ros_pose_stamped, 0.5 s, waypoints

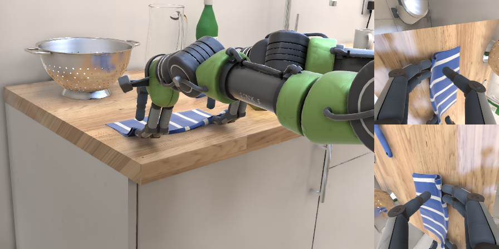R 614 -5 33, 55 -5 -83, -83 6 -55, 21, tips 0 -20 145, 12 18 146, -12 18 146. L 629 174 33, 56 -4 -83, 80 -25 55, 21, tips 0 20 145, 12 -19 146, -12 -18 146. Camera -99 698 332, 71 -62 -32, -65 -76 4
right_pose: {position: {x: 0.6136, y: -0.0047, z: 0.0329}, orientation: {x: -0.651, y: 0.702, z: -0.216, w: 0.193}}
right_gripper: {position: 0.0211}
right_thumb: {thumb_x: 0.0000, thumb_y: -0.0198, thumb_z: 0.1451}
right_index: {index_x: 0.0115, index_y: 0.0183, index_z: 0.1463}
right_middle: {middle_x: -0.0115, middle_y: 0.0185, middle_z: 0.1460}
left_pose: {position: {x: 0.6295, y: 0.1742, z: 0.0330}, orientation: {x: 0.758, y: 0.582, z: 0.219, w: 0.196}}
left_gripper: {position: 0.0214}
left_thumb: {thumb_x: 0.0000, thumb_y: 0.0200, thumb_z: 0.1450}
left_index: {index_x: 0.0115, index_y: -0.0186, index_z: 0.1463}
left_middle: {middle_x: -0.0115, middle_y: -0.0184, middle_z: 0.1462}

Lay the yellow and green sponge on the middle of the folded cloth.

right_pose: {position: {x: 0.6120, y: -0.0046, z: 0.0363}, orientation: {x: -0.651, y: 0.702, z: -0.216, w: 0.193}}
right_gripper: {position: 0.0295}
right_thumb: {thumb_x: 0.0000, thumb_y: -0.0243, thumb_z: 0.1455}
right_index: {index_x: 0.0115, index_y: 0.0225, index_z: 0.1463}
right_middle: {middle_x: -0.0115, middle_y: 0.0232, middle_z: 0.1464}
left_pose: {position: {x: 0.6281, y: 0.1739, z: 0.0356}, orientation: {x: 0.758, y: 0.582, z: 0.219, w: 0.196}}
left_gripper: {position: 0.0347}
left_thumb: {thumb_x: 0.0000, thumb_y: 0.0277, thumb_z: 0.1451}
left_index: {index_x: 0.0115, index_y: -0.0270, index_z: 0.1462}
left_middle: {middle_x: -0.0115, middle_y: -0.0266, middle_z: 0.1462}
